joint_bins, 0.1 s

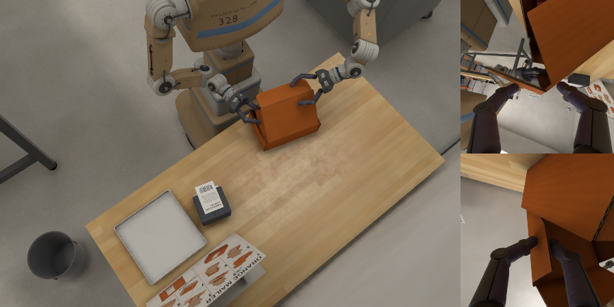R joints 17 22 -93 95 69 -13 -79, 403 -84 119, 95 31 -7, -32 93 -18, 0, tips 0 -6 145, 0 7 146. L joints 73 32 -79 73 -63 37 -46, 400 86 193, -24 -79 -56, 96 -12 -24, 62, tips 0 40 146, 0 -38 147. Torso joints 568. Base. Camera 934 -560 1613, -29 19 -94, 49 87 3

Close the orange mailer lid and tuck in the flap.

128 128 128 128 128 128 128 0 128 128 128 128 128 128 120 137 133 145 140 113 124 114 128 126 128 128 130 128 128 128 128 128
